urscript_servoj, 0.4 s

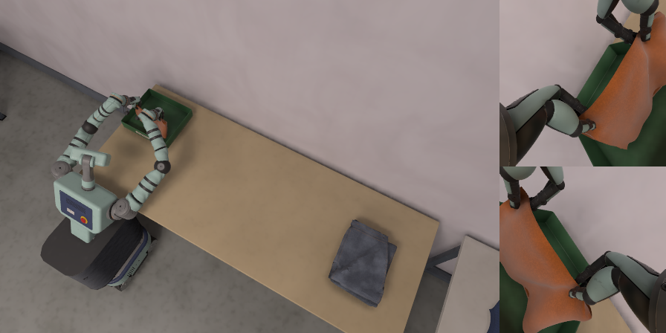R joints 131 47 -61 69 101 -102 69, 745 -72 948, 9 -4 -100, 97 21 8, 3, tips 13 23 105, 18 40 105, 3 39 106. L joints 118 36 -28 69 89 -125 67, 743 91 949, 8 6 -99, -97 25 -7, 3, tips 13 -26 105, 18 -41 105, 3 -41 107. Torso joints 17. Base. Camera -53 -1105 2741, 39 20 -90, 49 -87 2
servoj([2.2916, 0.8133, -1.0646, 1.1990, 1.7629, -1.7747, 1.2006]) # right
rq_move(244) # right
set_thumb([0.013, 0.023, 0.105]) # right
set_index([0.018, 0.040, 0.105]) # right
set_middle([0.003, 0.039, 0.106]) # right
servoj([2.0562, 0.6368, -0.4952, 1.2100, 1.5466, -2.1777, 1.1747]) # left
rq_move(246) # left
set_thumb([0.013, -0.026, 0.105]) # left
set_index([0.018, -0.041, 0.105]) # left
set_middle([0.003, -0.041, 0.107]) # left
set_torso([0.017])
set_base([0.000, 0.000, 0.0000])

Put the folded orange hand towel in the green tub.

servoj([2.2259, 0.7857, -1.0655, 1.1672, 1.6492, -1.6664, 1.1396]) # right
rq_move(255) # right
set_thumb([0.016, 0.058, 0.089]) # right
set_index([0.015, 0.019, 0.093]) # right
set_middle([0.005, 0.027, 0.098]) # right
servoj([1.9925, 0.6209, -0.5031, 1.1926, 1.4066, -2.0242, 1.0669]) # left
rq_move(254) # left
set_thumb([0.017, -0.060, 0.089]) # left
set_index([0.015, -0.020, 0.093]) # left
set_middle([0.005, -0.027, 0.098]) # left
set_base([0.000, 0.000, 0.0001])
